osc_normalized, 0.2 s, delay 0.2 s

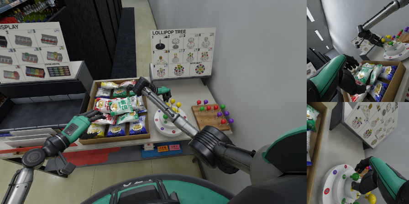R 497 -163 129, -26 -30 -92, 74 -68 2, 33, tips 15 23 124, 24 71 125, 6 71 126, -10 41 64, -21 39 58. L 388 161 187, 43 -36 -82, -62 54 -57, 64, tips 15 -7 124, 21 -86 125, 4 -86 125, -12 -87 121, -27 -89 109. Base. Camera 77 -16 676, 62 -13 -77, -21 -98 0

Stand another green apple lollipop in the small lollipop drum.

[-0.015, -0.091, 0.199, 0.005, -0.017, -0.006, 0.28, 0.000, 0.000, 0.000, 0.000, 0.000, 0.000, 0.000, 0.000, 0.000, 0.000, 0.000, 0.000, 0.000, 0.000, 0.000, 0.000, 0.000, 0.000, 0.000, 0.000, 0.000, -0.32, 0.000, 0.000, 0.000, 0.000, 0.000, 0.000, 0.000, 0.000, 0.000, 0.000, 0.000, 0.000, 0.000, 0.000, 0.000, 0.000, 0.000, 0.000]
